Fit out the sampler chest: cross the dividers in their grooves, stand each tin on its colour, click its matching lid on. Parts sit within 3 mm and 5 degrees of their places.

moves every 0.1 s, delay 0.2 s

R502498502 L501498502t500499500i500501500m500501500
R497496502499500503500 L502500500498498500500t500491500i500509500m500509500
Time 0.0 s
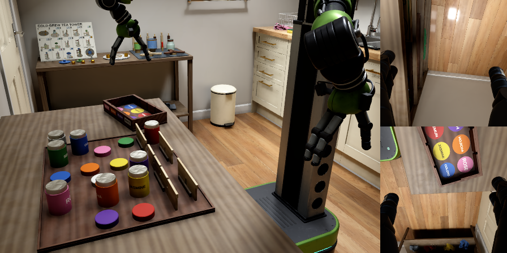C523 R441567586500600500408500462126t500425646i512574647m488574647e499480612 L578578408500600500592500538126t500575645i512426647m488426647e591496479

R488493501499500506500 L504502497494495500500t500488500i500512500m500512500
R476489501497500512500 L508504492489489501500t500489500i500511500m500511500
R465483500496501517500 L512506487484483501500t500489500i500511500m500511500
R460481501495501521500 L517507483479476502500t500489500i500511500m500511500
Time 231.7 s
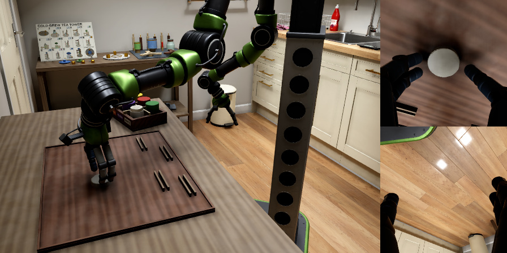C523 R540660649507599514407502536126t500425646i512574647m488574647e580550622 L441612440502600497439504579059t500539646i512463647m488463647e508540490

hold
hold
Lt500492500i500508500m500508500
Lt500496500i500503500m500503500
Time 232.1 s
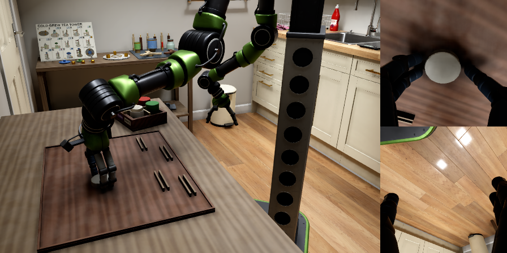C523 R540660649507599514407502536126t500425646i512574647m488574647e580550622 L441614440502600497439503579059t500538645i512463647m488463647e508540490

Lt500482497i500513498m500513498
Lt500469489i500524493m500524493
Lt500461482i500532489m500532489
Lt500465484i500529490m500530490
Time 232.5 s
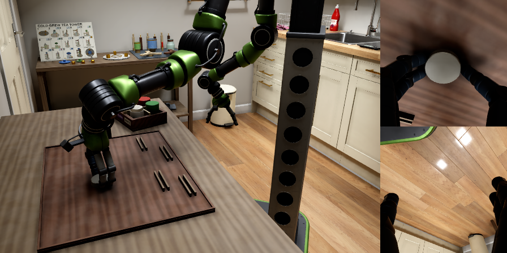C523 R540660649507599514407502536126t500425646i512574647m488574647e580550622 L441614440502600497439503579043t500529644i512470646m488469646e508540490

L501492501t500467486i500530490m500531490
L501480503t500469488i500529491m500530491
L502464510t500470488i500528491m500529491
L503451522501502500500t500471489m500528491
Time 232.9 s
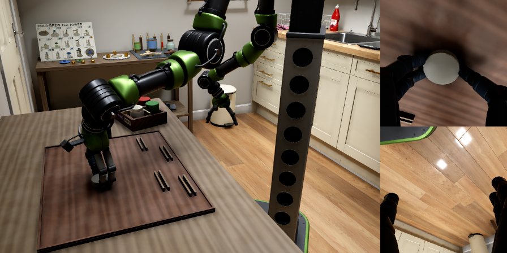C523 R540660649507599514407502536126t500425646i512574647m488574647e580550622 L441613440502600497439504579041t500528643i512470646m488469646e508540490

L505447538501504500500t500472489i500526492
L506451552500505500500t500472490m500527492
L507460564500507500500t500473490m500526492
L508470571500509500500
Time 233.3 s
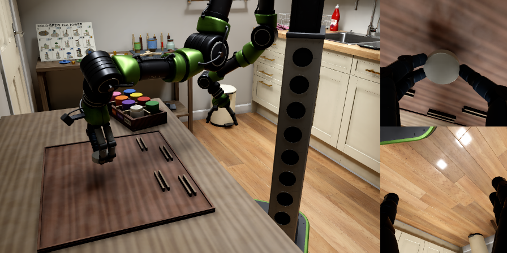C523 R540660649507599514407502536126t500425646i512574647m488574647e580550622 L442595451502600497442503581041t500528644i512470646m488470646e513544498

L508480575501511499500i500525493
L509487577501512499500
L508492578501513499500
L509496578501514500500
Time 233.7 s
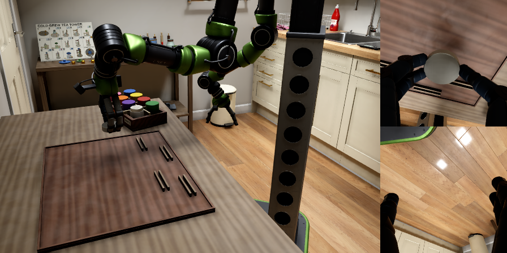C523 R540660649507599514407502536126t500425646i512574647m488574647e580550622 L444587476502600496452504588041t500528644i512470646m488470646e521548510

L508499578501515500500t500474491i500524493m500525493
L508500578501516500500
L508501577500518500500
L508503577500519500500
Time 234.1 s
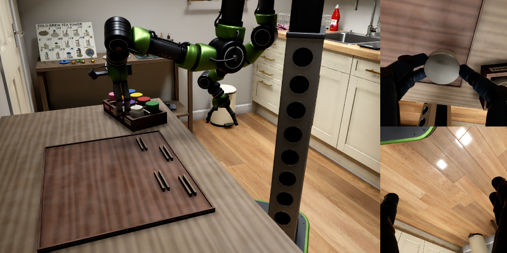C523 R540660649507599514407502536126t500425646i512574647m488574647e580550622 L446586499502600496466504594041t500528644i512470646m488470646e528549517

L508506575501519500500
L508510572501518500500
L507514561501515500500
L505518545501511501500t500475491i500523493m500524493
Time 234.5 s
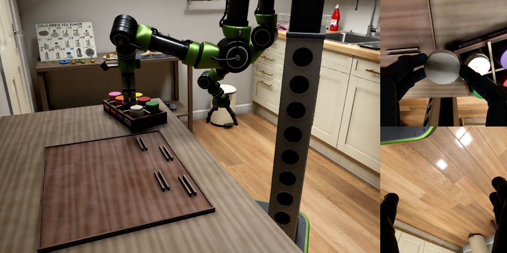C523 R540660649507599514407502536126t500425646i512574647m488574647e580550622 L449587526501600495487505599041t500528644i512470646m488470646e534550520

L503517527
L502511512501503500500t500475492
L501505504501501500500
hold
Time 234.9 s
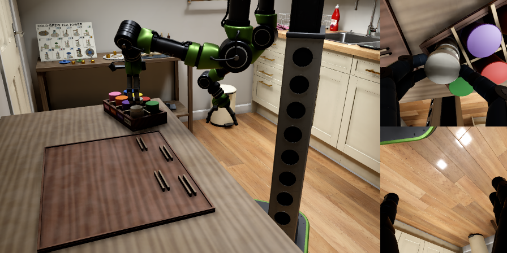C523 R540660650507599514407502536126t500425646i512574647m488574647e581550622 L451593541500600495499505600041t500528644i512470646m488470646e536550520

hold
hold
L501502499
L501505499
L501507499
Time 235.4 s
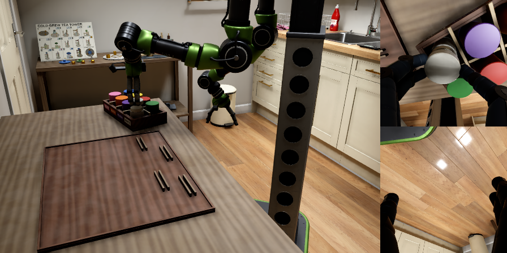C523 R540660649507599514407502536126t500425646i512574647m488574647e581550622 L451594541500600496500504600042t500529644i512471646m488470646e536550520

L500508499
L500507500
L501507500
L501506500
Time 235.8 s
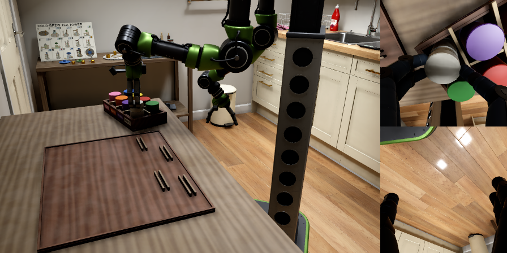C523 R540660649507599514407502536126t500425646i512574647m488574647e581550622 L451596541500600496500504600042t500529644i512471646m488470646e536550520

L501507500
L501506500
L501505500
hold
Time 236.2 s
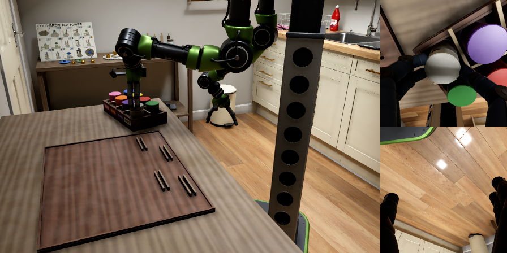C523 R540660650507599514407502536126t500425646i512574647m488574647e581550622 L451599541500600496500504600042t500529644i512471646m488470646e536550520

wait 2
Lt500487497i500511498m500512498
L501501499t500501500i500501500m500501500
L501500499t500501500i500499500m500499500
L501499499t500502500i500497500m500497500
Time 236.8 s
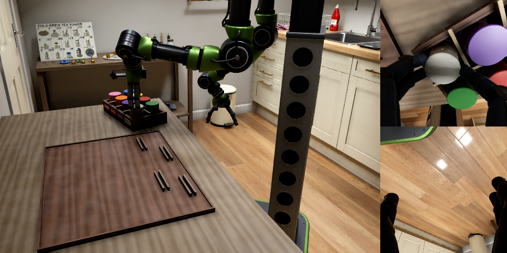C523 R540660650507599514407502536126t500425646i512574647m488574647e580550622 L451600541500600496500504600044t500531644i512470646m488469646e536550520

L501496500t500502500i500496500m500496500
L501492500t500502500m500497500
L501487499501500500500t500502500
L500484498502500500500t500502500
L500487498t500502501
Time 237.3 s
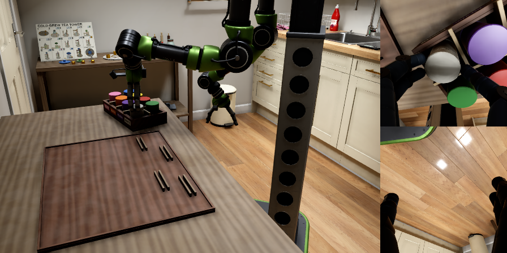C523 R540660650507599514407502536126t500425646i512574647m488574647e580550622 L451598541500600496500504600050t500533644i512466646m488466646e536550520

Lt500502501
L501498499
hold
hold
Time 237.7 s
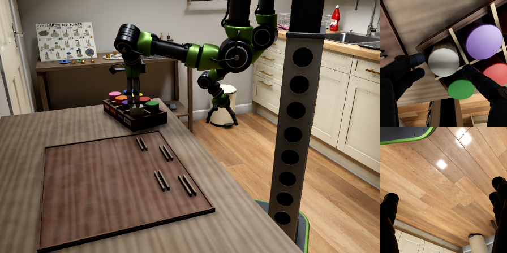C523 R540660649507599514407502536126t500425646i512574647m488574647e580550622 L450595540500600498500502600053t500536645i512466646m488466646e536550520

Lt500482500i500517500m500517500
hold
Li500516500m500516500
hold
Li500503500
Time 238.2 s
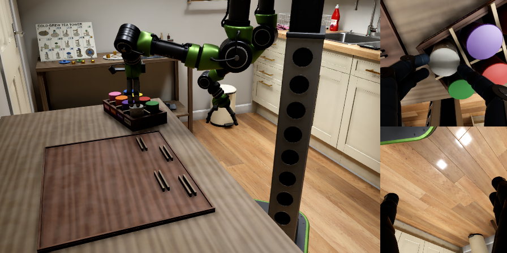C523 R540660649507599514407502536126t500425646i512574647m488574647e581550622 L451595540500600497500503600031t500524646i512476647m488476647e536550520

hold
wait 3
L501505500
L501511500500500501500
L502516500
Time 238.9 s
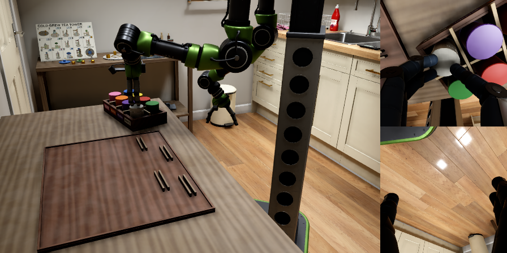C523 R540660649507599514407502536126t500425646i512574647m488574647e581550622 L451595540500600497500503600017t500518645i512484646m488484647e536550520

L501517500
L502517499t500500501
L501515499t500501503
L501505498t500502504i500502501m500502501
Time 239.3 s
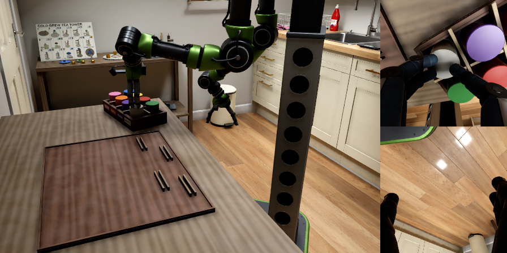C523 R541660650507599514407502536126t500425646i512574647m488574647e580550622 L451597541499600498500502600017t500517644i512483646m488483646e536550520

L501495498t500503505i500503501m500504502
L501494498t500505505m500505502
Lt500506503i500501500m500501500
L502497499t500505500i500499500m500499499
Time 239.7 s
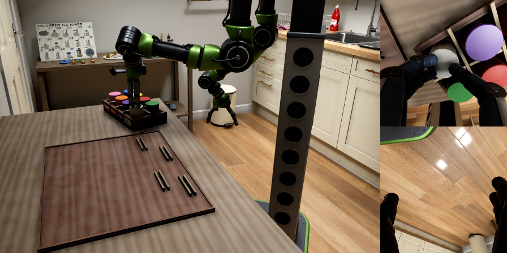C523 R540660650507599514407502536126t500425646i512574647m488574647e580550622 L451596541500600498500502600015t500517647i512484647m488484648e536550520

Lt500502496
Lt500498495
Lt500496497
L500497500t500501499i500496499m500495499
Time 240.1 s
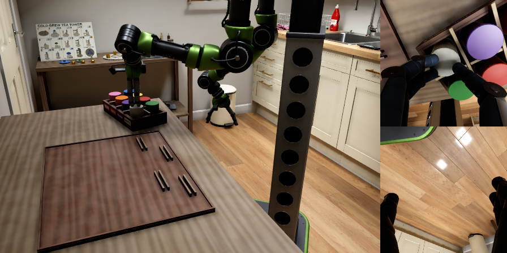C523 R540660649507599514407502536126t500425646i512574647m488574647e581550621 L451595540500600498500502600020t500521647i512484647m488485647e537550520

L501486501t500510501i500487500m500487500
L503472502500501501500t500519501i500479500m500479500
L509455506500503502500t500525500i500474500m500474500
L517446513501506503500t500527500i500473500m500473500
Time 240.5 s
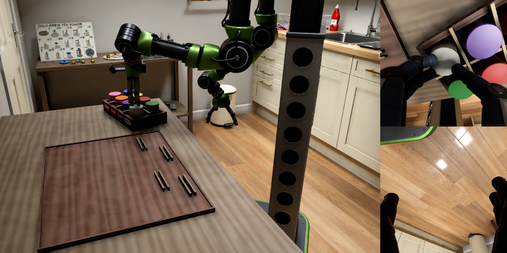C523 R540660650507599514407502536126t500425646i512574647m488574647e580550622 L451594540500600497500503600024t500522645i512481647m488480646e536550520

L530447523501510506500i500481499
L541456533502515508500
L551472540502520510500
L556485544504523511500
